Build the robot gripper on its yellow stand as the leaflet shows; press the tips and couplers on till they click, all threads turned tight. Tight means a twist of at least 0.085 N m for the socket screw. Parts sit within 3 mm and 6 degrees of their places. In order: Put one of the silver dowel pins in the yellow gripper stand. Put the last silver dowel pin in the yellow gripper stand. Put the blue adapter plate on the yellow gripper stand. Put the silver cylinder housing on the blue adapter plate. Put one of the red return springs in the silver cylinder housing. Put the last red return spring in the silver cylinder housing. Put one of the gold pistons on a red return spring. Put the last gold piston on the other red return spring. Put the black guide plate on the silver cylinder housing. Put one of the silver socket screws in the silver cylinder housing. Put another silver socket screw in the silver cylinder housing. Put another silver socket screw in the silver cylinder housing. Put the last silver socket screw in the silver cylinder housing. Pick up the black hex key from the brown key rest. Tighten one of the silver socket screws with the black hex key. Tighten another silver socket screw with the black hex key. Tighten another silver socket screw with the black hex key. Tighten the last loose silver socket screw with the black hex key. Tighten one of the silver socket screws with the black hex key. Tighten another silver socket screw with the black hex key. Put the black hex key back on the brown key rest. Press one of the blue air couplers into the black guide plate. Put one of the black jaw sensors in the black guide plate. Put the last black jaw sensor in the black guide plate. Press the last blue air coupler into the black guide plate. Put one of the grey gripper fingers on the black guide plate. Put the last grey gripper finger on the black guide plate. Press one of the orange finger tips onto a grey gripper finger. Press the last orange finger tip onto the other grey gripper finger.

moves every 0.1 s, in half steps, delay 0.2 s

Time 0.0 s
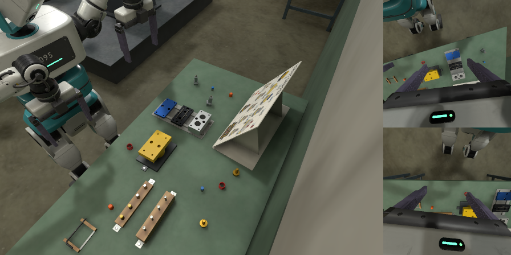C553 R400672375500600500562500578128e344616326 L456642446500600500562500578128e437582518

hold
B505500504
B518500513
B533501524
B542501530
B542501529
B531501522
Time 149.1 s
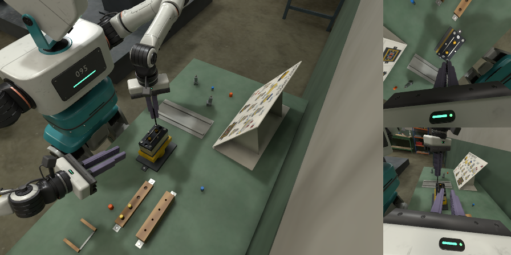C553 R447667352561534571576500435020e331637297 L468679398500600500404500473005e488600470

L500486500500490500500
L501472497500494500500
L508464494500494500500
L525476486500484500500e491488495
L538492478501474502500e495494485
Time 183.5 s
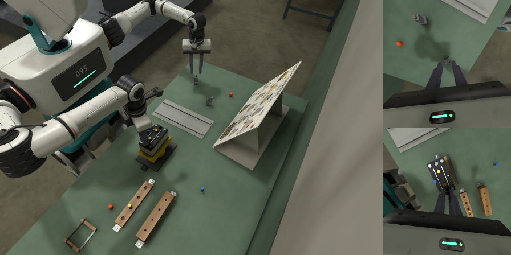C553 R460689375500600500549500413011e411614318 L508705492500600500400500498031e453644544

R502512499
R500510500
hold
R500500500
hold
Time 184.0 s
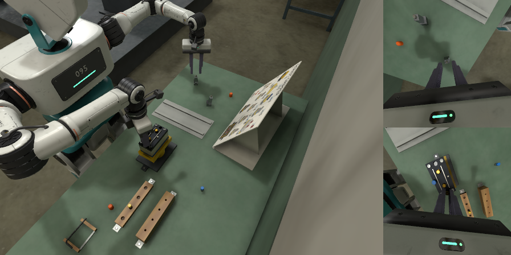C553 R460691375500600500549500413011e412615318 L508704492500600500400500498031e454644544

hold
hold
hold
hold
R500500500500500500510
R500500500500500500508
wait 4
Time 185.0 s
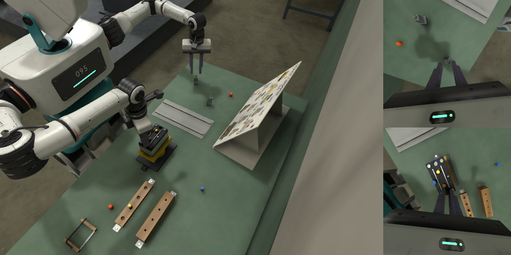C553 R460691375500600500549500413020e412615318 L508705492500600500400500498031e454644544

R499492498
R499472498
R495460485
R489470452
R481496425501500502504
R479524413
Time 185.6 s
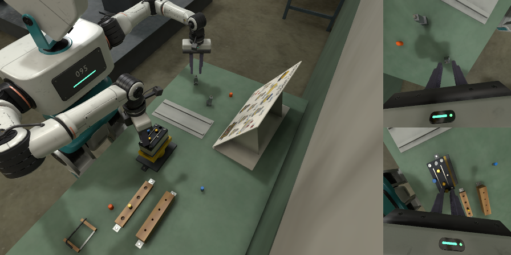C553 R460686374500600500549500413019e410613317 L508705492500600500400500498031e453644544

R479542411500500500505
R479548413
R478550413
R479550413e445528466
R479552413498500501504e447526472
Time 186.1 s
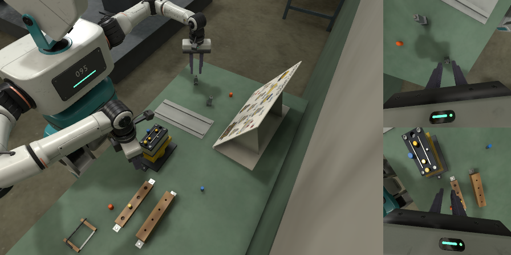C553 R454692351500600501549501413024e395619304 L508705492500600500400500498031e453644544

R481552416e452526476
R483554429e461524483
R489550452
R494540477
R498520490
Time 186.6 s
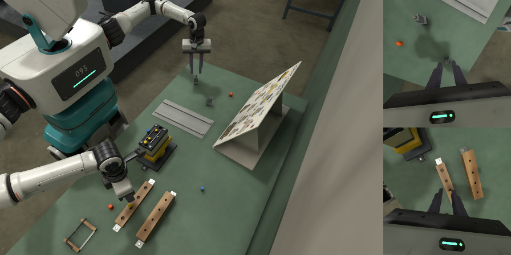C553 R449707329500600501549501413028e382627297 L508705492500600500400500498031e453644544

hold
hold
R501512502
R501526502
R500532500
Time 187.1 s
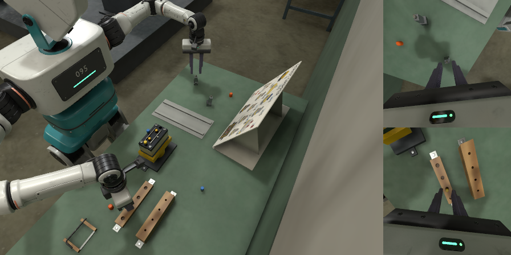C553 R448712325500600500549500413028e380629296 L508705492500600500400500498031e454645544

R500528500
R500516500
hold
R500500500
R500500500500502500472
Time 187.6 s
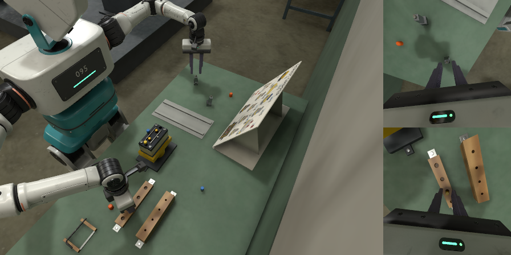C553 R448719326500600500549500413028e381632296 L508705492500600500400500498031e454645544

hold
hold
hold
hold
hold
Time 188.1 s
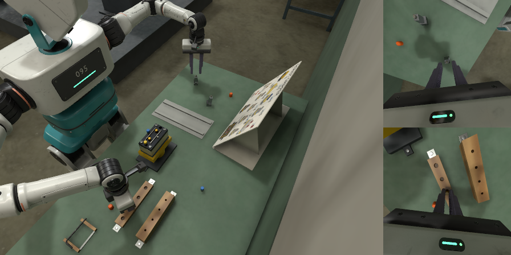C553 R448719326500600500549500413011e381632296 L508705492500600500400500498031e454645544

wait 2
R500478500
R501452502
R504426509
R505412520
R510410537
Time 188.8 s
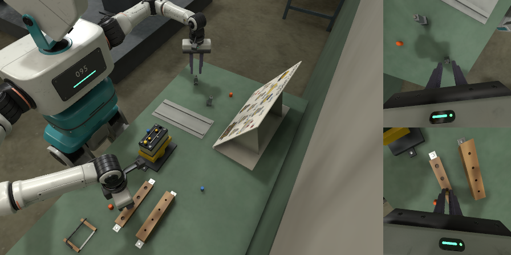C553 R448712326500600500549500413011e381630296 L508705492500600500400500498031e454645544

R517416552e531454519
R524428566
R527440578
R529452586500498500500
R531462591
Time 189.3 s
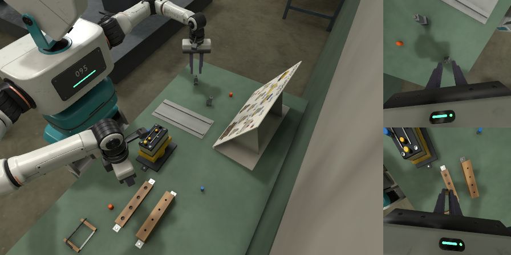C553 R452689339500600500549500413011e386619300 L508705492500600500400500498031e454644544

R533472595
R533478595e563474555
R533480595
R533480595
R534482597
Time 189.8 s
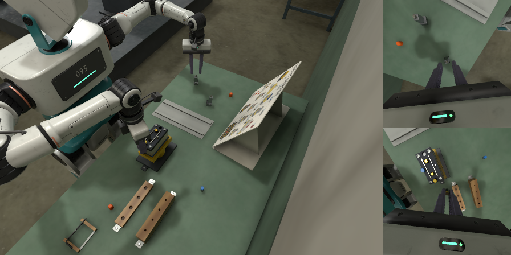C553 R461680364500600499549500413011e404612312 L508705492500600500400500498031e454644544

R534488597
R532506593
R528524584
R518538553
R509542524
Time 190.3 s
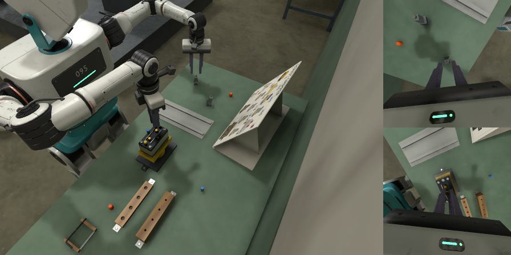C553 R470679390499600499549500413011e420609332 L508705492500600500400500498031e454644544

R503530505
hold
hold
hold
R500502500
